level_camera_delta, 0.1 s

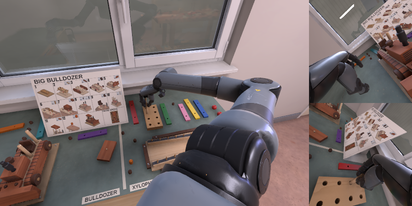R -42 543 591, 0 100 1, -95 -1 31, 1, tips 17 38 123, 24 57 125, 6 54 123, -13 40 63. L -651 510 180, -8 94 33, 24 34 -91, 35, tips 17 -11 123, 27 -81 125, 6 -44 75, -13 -41 67. Base. Head -58 42. Camera 636, 0 67 74, 100 0 0

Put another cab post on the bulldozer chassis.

R500500500500500500499t502516494i499490497m500493497r500500497 L500500500500500500501t500501500i500500500m500500500r500500500 B500500500
